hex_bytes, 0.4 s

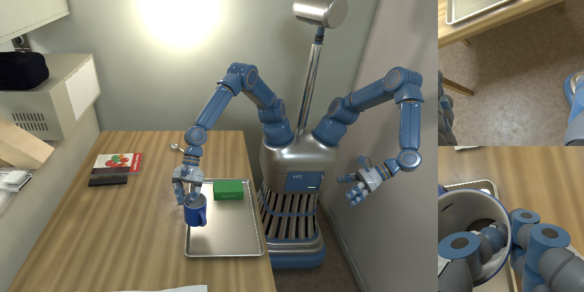R -103 694 707, -15 76 -64, -98 -1 22, 0, tips 0 -11 116, 15 6 119, -15 7 119. L 479 695 776, -81 58 -1, 15 22 96, 115, tips 0 72 116, 15 -71 117, -15 -71 117. Camera 833, 1 56 83, 100 -2 0

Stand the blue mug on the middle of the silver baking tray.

54B5166A69CF7E95ECFFF8008008007F58117FD808805810800800800800800800000800800800800800800800800800
